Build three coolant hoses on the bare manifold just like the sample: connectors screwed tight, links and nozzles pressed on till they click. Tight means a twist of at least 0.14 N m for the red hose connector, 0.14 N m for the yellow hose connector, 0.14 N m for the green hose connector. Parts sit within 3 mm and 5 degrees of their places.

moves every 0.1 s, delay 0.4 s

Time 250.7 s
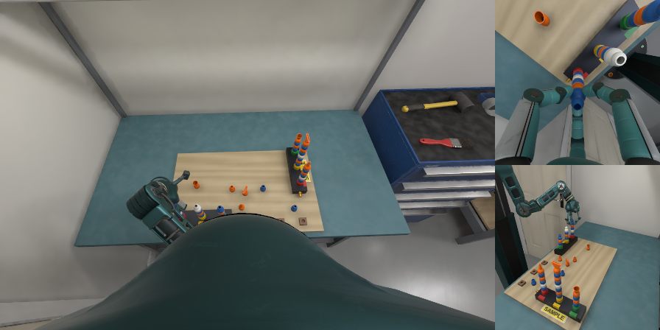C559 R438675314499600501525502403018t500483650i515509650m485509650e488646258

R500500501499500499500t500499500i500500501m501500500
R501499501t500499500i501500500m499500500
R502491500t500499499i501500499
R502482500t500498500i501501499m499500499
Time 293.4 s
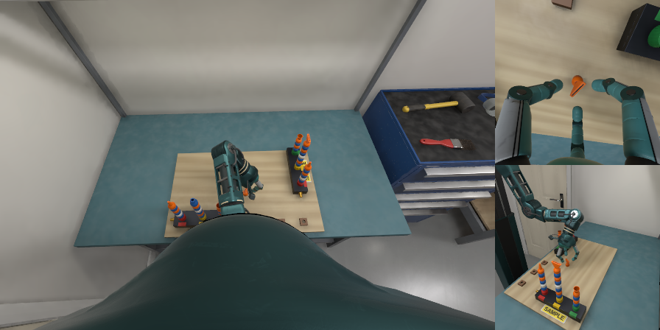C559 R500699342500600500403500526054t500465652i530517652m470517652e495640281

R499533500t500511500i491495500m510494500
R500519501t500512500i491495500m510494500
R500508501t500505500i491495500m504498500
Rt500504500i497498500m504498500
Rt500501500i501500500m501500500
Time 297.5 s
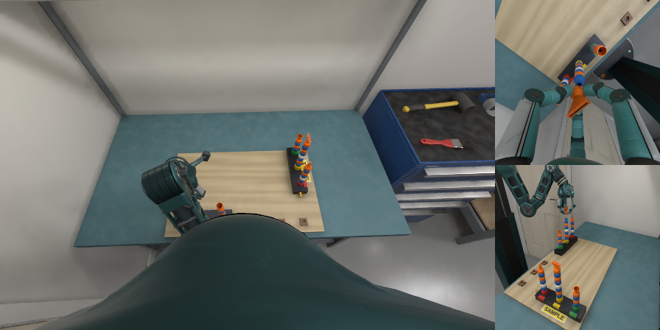C559 R458650313500600501524501403018t500483651i516509651m486508651e488644264

R500509500500499500500t500528482i467479472m533480472
R499517500500498500500i466479472m533480472
R499519499500498500500i466479472m533480472
R500516499i466479472m533480472
R500512500i466479472m533480472
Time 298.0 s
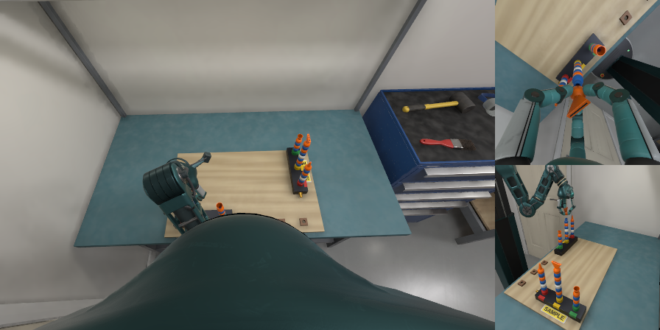C559 R458651313500600500524500403018t500483651i516509651m486508651e489645263

R500511500i466479472m533480472
R500513500499500500500i467479472m533480472
R501515499i467479472m533480472
R502515498498500499500i467479473m533480473
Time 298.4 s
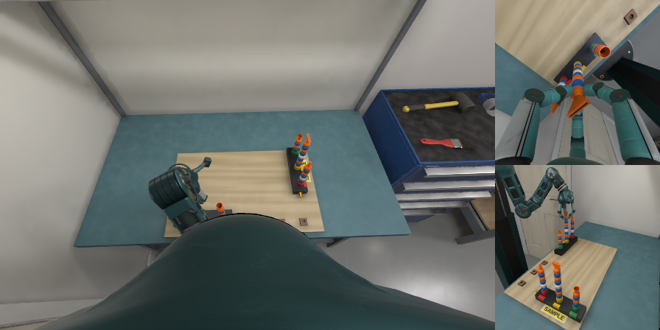C559 R458658313500600500526500403018t500483651i516509651m486508651e492646259

R501514499
hold
hold
hold
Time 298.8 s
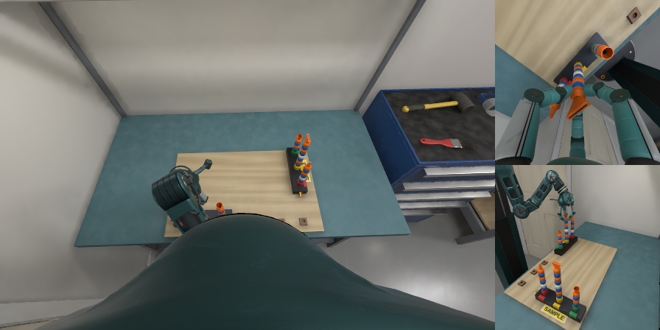C559 R458660314499600501526501403018t500483650i516509650m486508650e493646258

hold
R501507499499500499500
R500501500
R500499501
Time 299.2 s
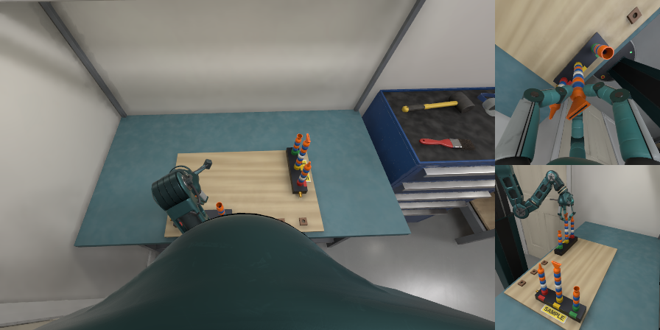C559 R458660314499600501526501403018t500483650i516509650m486508650e493646258

R500498501m534480472
R500498500500500500500
hold
hold
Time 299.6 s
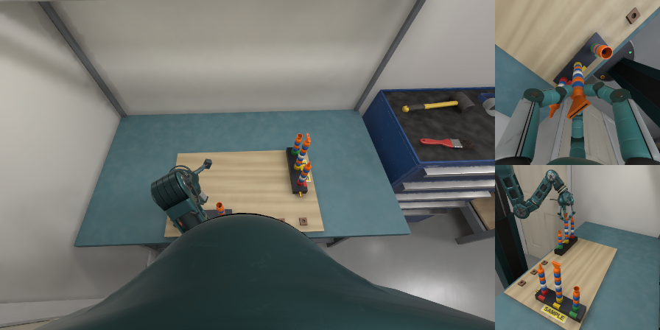C559 R458659313500600500526500403018t500483650i516509650m486508651e493646258

hold
hold
R500500500t500522488i473484481m527484480
R500501500t500508497i490494495m510494495
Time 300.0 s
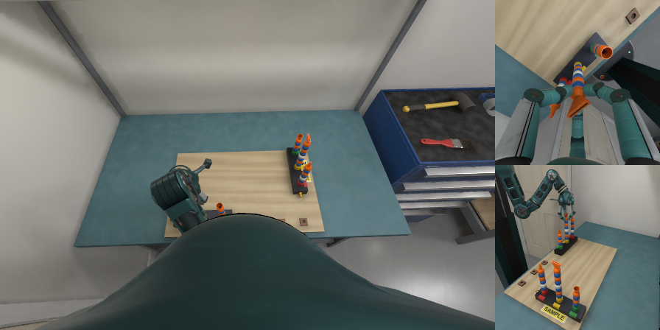C559 R458659313500600500526500403018t500483651i516509651m486508651e493646258

R501500499t500499500i500500501m500500501
Ri501500500m499500500
R500500500t500499499i501501499m499501499
Rt500499499i501501499m499501499
